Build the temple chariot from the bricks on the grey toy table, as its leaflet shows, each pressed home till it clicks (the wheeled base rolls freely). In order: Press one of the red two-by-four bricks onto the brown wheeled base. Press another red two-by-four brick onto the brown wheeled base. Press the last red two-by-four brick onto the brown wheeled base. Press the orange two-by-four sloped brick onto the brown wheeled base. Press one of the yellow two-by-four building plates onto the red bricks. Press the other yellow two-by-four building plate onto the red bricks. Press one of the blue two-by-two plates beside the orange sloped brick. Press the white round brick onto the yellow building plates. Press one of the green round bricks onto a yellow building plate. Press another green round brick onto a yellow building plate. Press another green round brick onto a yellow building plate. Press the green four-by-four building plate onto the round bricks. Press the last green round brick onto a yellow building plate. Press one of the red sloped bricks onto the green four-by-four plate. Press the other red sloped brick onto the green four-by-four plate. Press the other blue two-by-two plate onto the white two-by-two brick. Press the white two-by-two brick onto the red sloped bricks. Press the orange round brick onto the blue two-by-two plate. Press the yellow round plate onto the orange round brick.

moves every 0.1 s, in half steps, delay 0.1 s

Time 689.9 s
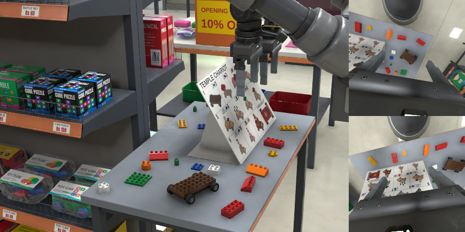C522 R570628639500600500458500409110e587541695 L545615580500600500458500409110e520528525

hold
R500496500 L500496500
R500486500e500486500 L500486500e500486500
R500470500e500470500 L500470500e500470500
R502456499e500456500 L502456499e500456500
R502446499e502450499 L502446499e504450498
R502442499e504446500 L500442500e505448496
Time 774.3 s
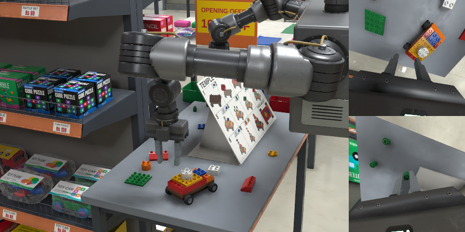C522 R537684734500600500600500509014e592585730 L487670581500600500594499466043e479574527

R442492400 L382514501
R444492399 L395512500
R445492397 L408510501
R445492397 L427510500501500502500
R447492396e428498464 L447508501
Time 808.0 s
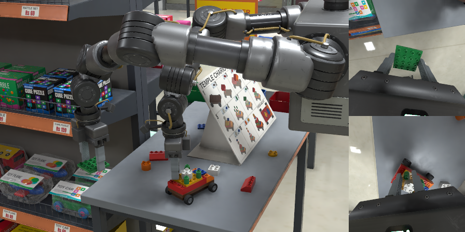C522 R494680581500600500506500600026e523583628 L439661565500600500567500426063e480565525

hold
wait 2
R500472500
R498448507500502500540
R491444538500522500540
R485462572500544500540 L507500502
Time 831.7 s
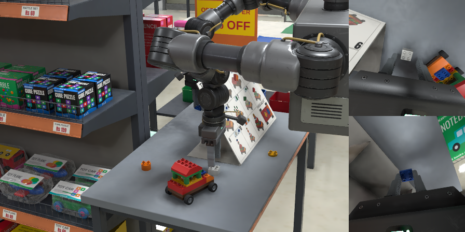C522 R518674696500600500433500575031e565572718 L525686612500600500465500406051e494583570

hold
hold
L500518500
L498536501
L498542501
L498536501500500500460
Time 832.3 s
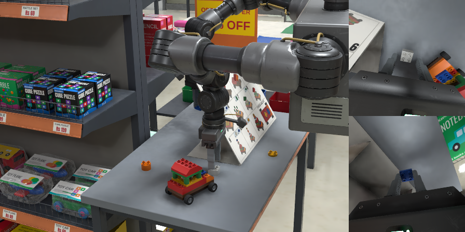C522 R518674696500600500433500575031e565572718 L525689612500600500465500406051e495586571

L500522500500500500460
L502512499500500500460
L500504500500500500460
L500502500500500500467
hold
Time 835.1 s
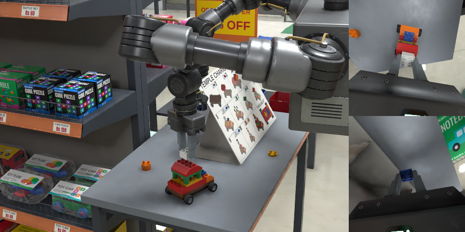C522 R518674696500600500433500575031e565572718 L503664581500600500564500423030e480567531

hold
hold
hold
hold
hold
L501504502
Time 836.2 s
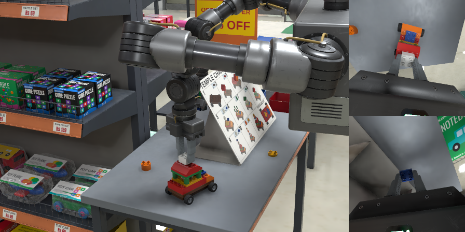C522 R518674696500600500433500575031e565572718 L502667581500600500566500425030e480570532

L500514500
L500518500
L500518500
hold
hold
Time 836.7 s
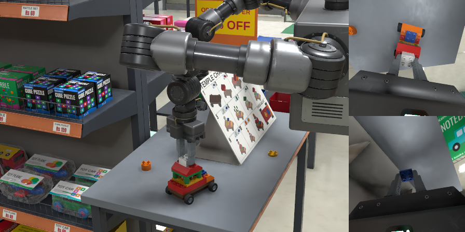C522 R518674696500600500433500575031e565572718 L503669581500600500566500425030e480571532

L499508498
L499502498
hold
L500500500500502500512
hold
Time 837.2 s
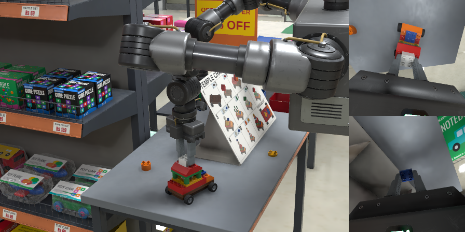C522 R518674696500600500433500575031e565572718 L502669581500600500566500425030e480571532

hold
hold
hold
hold
R485496478 L499474498
R469492452 L495452498
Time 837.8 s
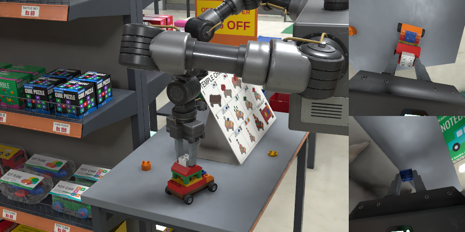C522 R518674696500600500433500575031e565572718 L502669581500600500566500425042e480571532

R451486424 L468446495e507450478
R445484412 L437466492
R436482402 L410490490
R434484401 L399514490
R433484399 L395526489
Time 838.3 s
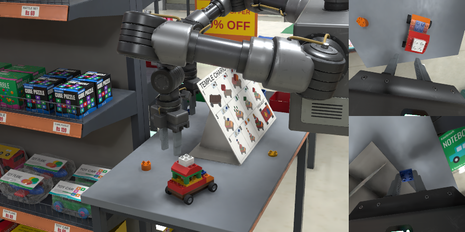C522 R505670676500600500433500575031e552571707 L489660579500600500566500425042e481564526

R438484400 L396528491
R445482397 L398530490
R452482392499500503500 L398530490
R464482390e455488417 L397530488
R475482385e458490413 L399528490
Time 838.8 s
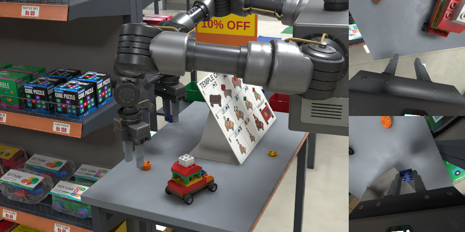C522 R491666650500600500434500575031e536571686 L463667577501600500566500425042e479570524

R491480381 L411526492
R504480383 L427520494
R515482383 L445516496
R522482386 L461510498
R530484383 L478508498
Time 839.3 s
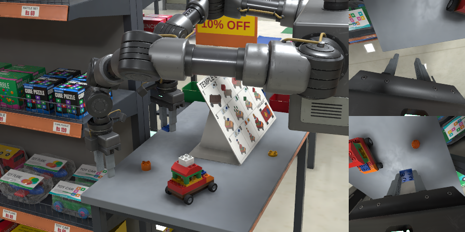C522 R490661621500600500434500575031e527569666 L444673575501600500566500425042e479576531

R532484384
R536486387
R535490390
R533498402
R526506417
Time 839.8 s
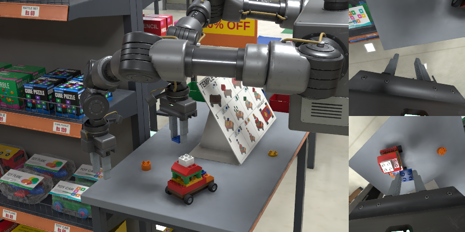C522 R499658592500600500433500575031e524568646 L442674575500600500566500425042e479577532

R519516439
R513520461
R506516483
R502506495
hold
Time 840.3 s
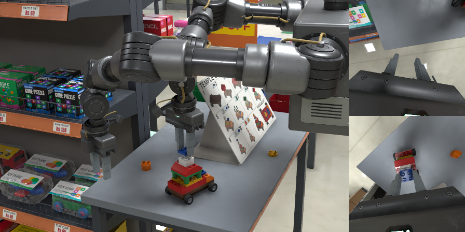C522 R502661581500600500434500575031e523571634 L442674575500600500566500425042e479577532

hold
hold
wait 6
R502506499
R504512499
R504512499
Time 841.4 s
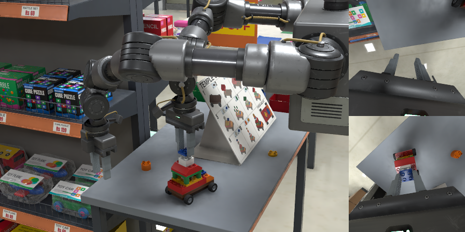C522 R503662581500600500433500575031e523572634 L442674575500600500566500425042e479577532

R502510499
R500508500
R500508500
R501514502
R501520502
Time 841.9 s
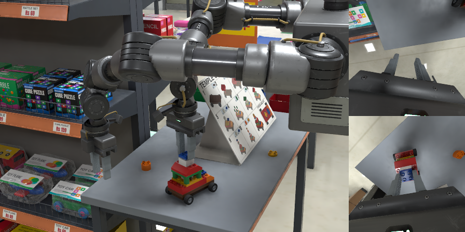C522 R503664581500600500433500575031e523574634 L442674575500600500566500425042e479577532

hold
R500514500 L498500501
hold
hold
hold
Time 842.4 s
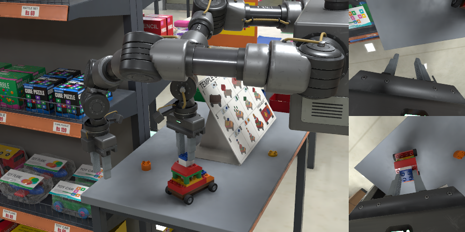C522 R503665581499600500434500575031e523574634 L442674575500600500566500425042e479577532

R501508502
R501502502
hold
R501500502502500499512
hold
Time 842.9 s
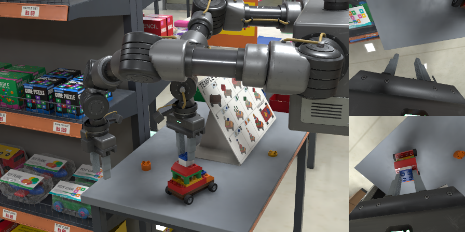C522 R503665581500600500434500575031e523574634 L442674575500600500566500425042e479577532

hold
R500500500
hold
hold
R500470500 L512502521500498500509
R506446504e505456509 L526506544
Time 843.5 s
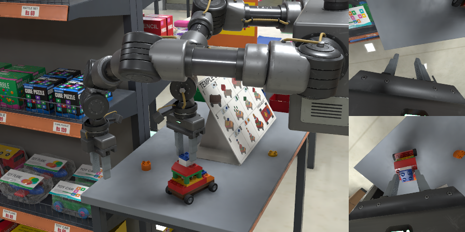C522 R503665581500600500433500575043e523574634 L442674575500600500566500425042e479577532

R534450521e508440531 L541508568500498500500
R570476542e507456551 L548508580
R590508555e503488563 L551510587498498501500
R595528558e500514566 L553512593500496500500
R596540559499500498500e500526560 L553512593
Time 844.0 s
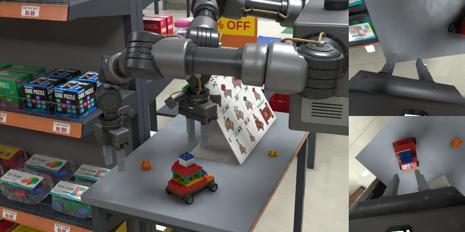C522 R514658587499600500433499575043e524565642 L451675591500600500567500426051e482579544

R595542557 L552510591500498500500
R597542557 L552512591500498500500
R595540558 L552514589500498500500
R585536553 L545520577500498500500
R571532545 L534526560500498500500
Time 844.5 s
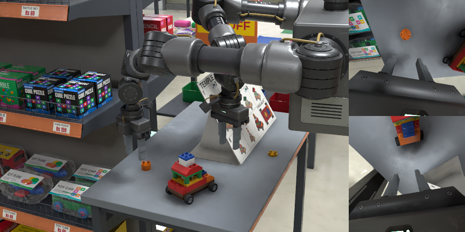C522 R538668602499600500433500575043e524572655 L465679614500600500569500428051e490584564

R555524532 L521534539500498500500
R541518523 L510532520
R522510513 L505522507
R510504505
hold
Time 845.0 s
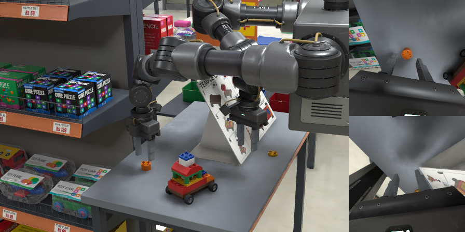C522 R551674610500600500433500575043e524579658 L470686623500600499570499428051e497591574

hold
hold
L500518500
L500536500
L501544502
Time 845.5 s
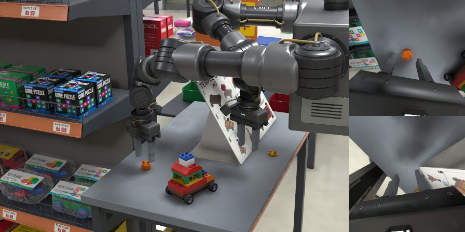C522 R551674610500600500433500575043e524579658 L470688623500600500570499428051e497591574

L499534503501498502460
L500522500501500502460
L501512497500500500460
L500504500500500500460
L501500502500500500467
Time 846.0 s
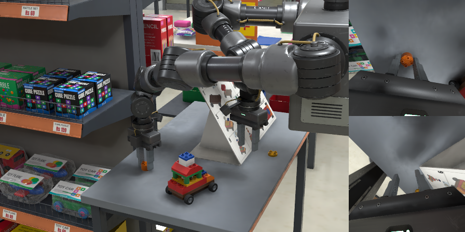C522 R551674610500600500433500575043e524579658 L470694623500600500570500429032e499597576

hold
L500500500
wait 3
L500474500
L503446497500498500500
L521424488500488500500
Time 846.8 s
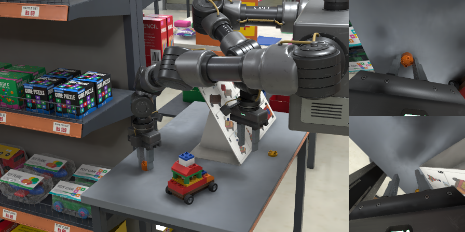C522 R551674610500600500433500575043e524579658 L470693623500600500570500429031e499596575

L546422476500478500500
L568426465500472500500
L580436456499468498500
L584442446499466498500e470450439
L583446438499466498500e474442439
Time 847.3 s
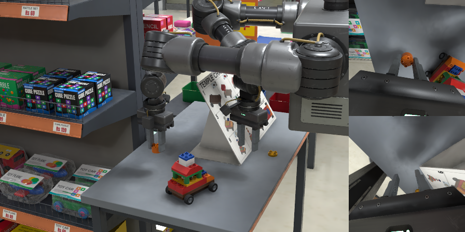C522 R551674610500600500433500575043e524579658 L482675617499600500582501442031e489582561

L572446427499466498500e481432441
L562448416499466498500e480444433
L545448405499466498500e480450422
L533454403499466498500e487444421
L525464409499466496500e491454426
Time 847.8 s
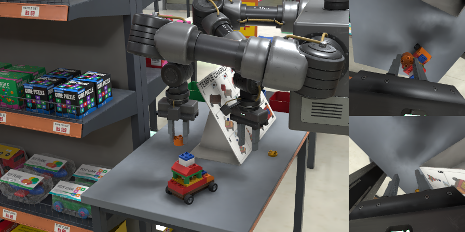C522 R551673610500600500433500575043e524579658 L498661599499600501595502468031e483568545

L520478419497466497500e493470436
L516500442497472499500
L510518464497482499500
L504518483499490498500
hold
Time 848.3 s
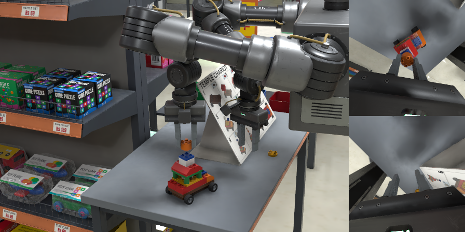C522 R551674610500600500433500575043e524579658 L503658581499600500600501493031e481562531

hold
hold
hold
hold
hold
L498504501
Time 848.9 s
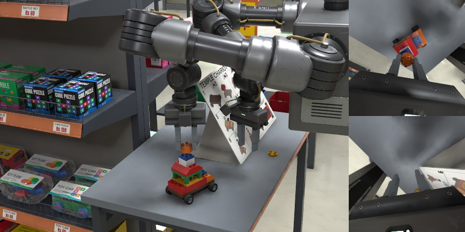C522 R551674610500600500433500575043e524579658 L503659581500600500600500494031e481563530

L498508501
L497510499
L499510498
L500508500
L500508500
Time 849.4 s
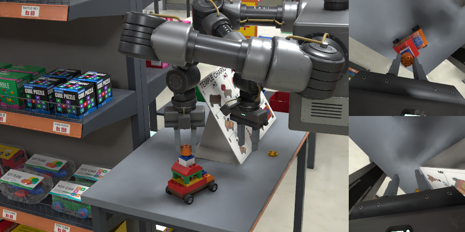C522 R551674610500600500433500575043e524579658 L503661581500600500600500494031e481565530

L500514500
L502518499
L500518500
hold
L499512498
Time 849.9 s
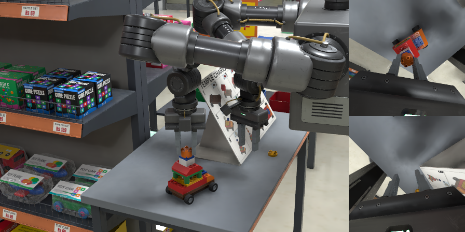C522 R551674610500600500433500575043e524579658 L503662581500600500600500494031e481566531

hold
hold
L499506498
L499502498
hold
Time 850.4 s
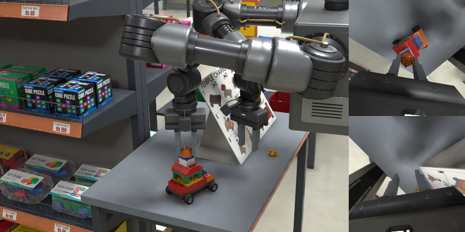C522 R551674610500600500433500575043e524579658 L503662581500600500600500494031e481566531

L500500500500500500512
hold
hold
hold
hold
hold
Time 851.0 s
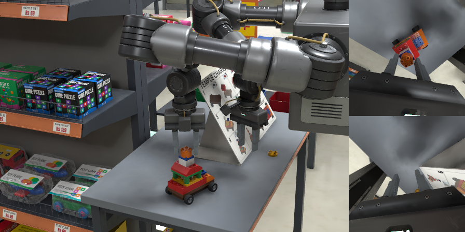C522 R551674610500600500433500575043e524579658 L503662581500600500600500494043e481566531

R500496500 L500496500
R500488500e500484500 L500486500e501484502
R500474500e500470500 L500472500e501470502
R500460500e500458500 L502458499e501456502
R502448499e500450500 L502448499e500450500
R500438500e500438500 L500440500e501442497
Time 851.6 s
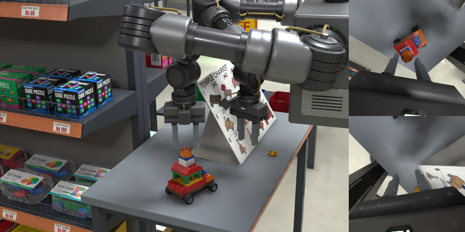C522 R551667610500600500433500575043e524573657 L503656581500600500600500494043e481561531

R500444500e500444500 L500444500e502446499
R500452500e500452500 L500452500e500452500
R500456500e500456500 L500454500e500456500
R500454500e500454500 L500454500e500454500
R500456500e500456500 L500456500e500456500
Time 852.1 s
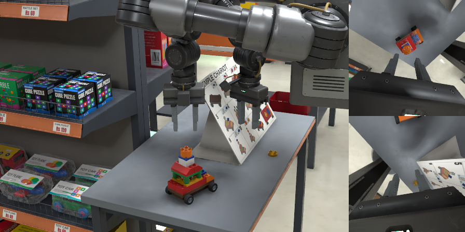C522 R551654610500600500433500575043e524560657 L503642581500600500600500494043e481548531

R502456499e500456500 L500456500e500456500
R500458500e500458500 L500458500e500458500
R500458500e500458500 L500458500e500458500
R500458500e501458502 L500458500e500458500
R500462500e500462500 L500460500e500462500
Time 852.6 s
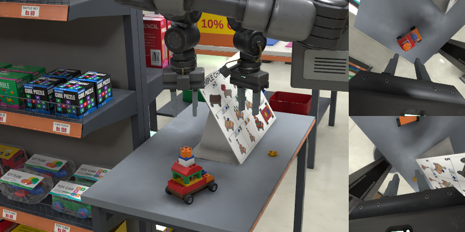C522 R551643610500600500433500575043e524549657 L503632581500600500600500494043e481537530

R500470500e500470500 L502470499e499468503
Re498484501 Le497482503
L500496500
hold
hold
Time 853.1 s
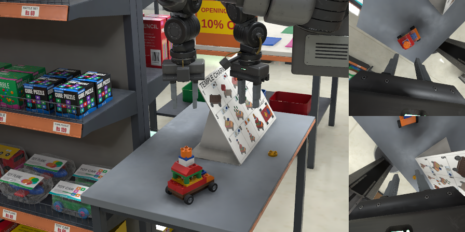C522 R551639610500600500433500575043e524543657 L503627581500600500600500494043e481530531

hold
hold
R512516515500494500503
R524536529500488500500
R536558544500482500500
R544568552500478500500
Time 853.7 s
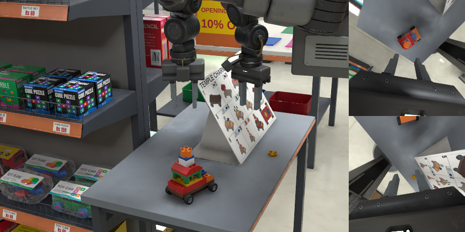C522 R553642612500600500431500572043e524547659 L503627581500600500600500494043e481530531

R548576557500478500500
R550578558500478500500
R551580560500478500500
R551580560500478500500
R549580560500478500500
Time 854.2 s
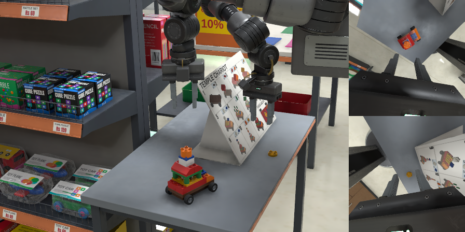C522 R564661626500600500418500558046e531570672 L503627581500600500600500494043e481530531

R548580557500478500500
R537572546501478502500e589580581
R528564534501478502500e588568571
R519554521500482500500e571550552
R509542512500488500500e554536535
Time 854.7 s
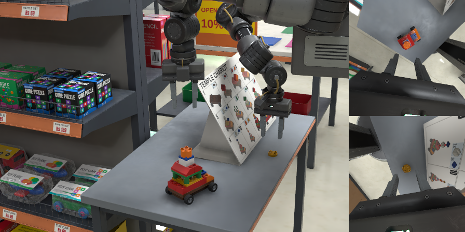C522 R575680639500600500409500541046e551590693 L503627581500600500600500494043e481530531

R501524504e533522519
R500508500498498501500e516508509
Re503500503
hold
hold
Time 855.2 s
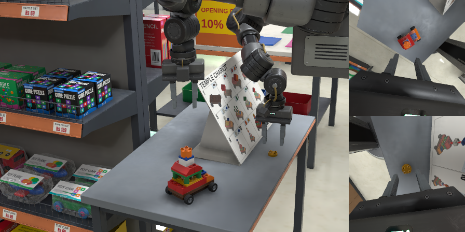C522 R576685640500600500407500536046e558595697 L503627581500600500600500494043e481530531

hold
R499518498
R501538497
R502542499
R502534499500500500460
